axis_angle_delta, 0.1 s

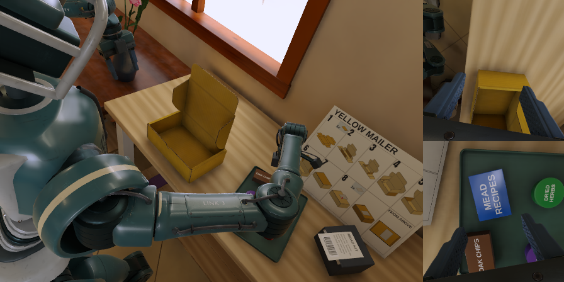R 601 -317 76, 10 -19 -98, -86 -51 2, 70. L 374 275 214, 16 -26 -95, 99 0 17, 70. Base. Camera -23 -463 773, 56 42 -71, 73 -66 18

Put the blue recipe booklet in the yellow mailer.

right position: 0.2 -0.4 -0.8; rotation: -0.21 -0.97 -0.13 0.1
base: 0.0 0.0 0.0
